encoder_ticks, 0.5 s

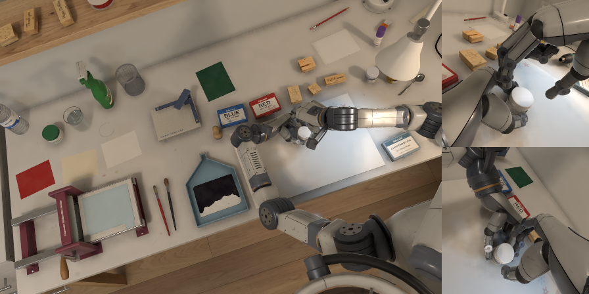R joints 64 1 -68 92 33 -88 51, 451 125 83, 0 0 -100, 91 42 0, 56, tips 15 12 124, 24 83 126, 7 83 125, -10 40 66, -21 39 59. L joints 36 28 -16 60 96 -90 -19, 454 127 26, -52 -65 -56, -78 63 -1, 35, tips 15 -21 124, 24 -70 125, 7 -71 125, -10 -43 56, -22 -42 51. Torso joints 468. Camera 19 380 1171, 39 1 -92, -30 -94 -14
2775,2065,1276,3100,2425,1050,2627,56,15,12,124,24,83,126,7,83,125,-10,40,66,-21,39,59,2463,2366,1870,2728,3135,1029,1832,35,15,-21,124,24,-70,125,7,-71,125,-10,-43,56,-22,-42,51,468

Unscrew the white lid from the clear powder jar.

2737,2069,1249,3081,2389,1097,2631,51,15,14,124,24,79,126,7,80,125,-10,40,66,-21,39,60,2463,2366,1869,2723,3133,1028,1831,19,18,-58,111,22,-52,120,5,-52,119,-10,-43,55,-21,-42,50,468
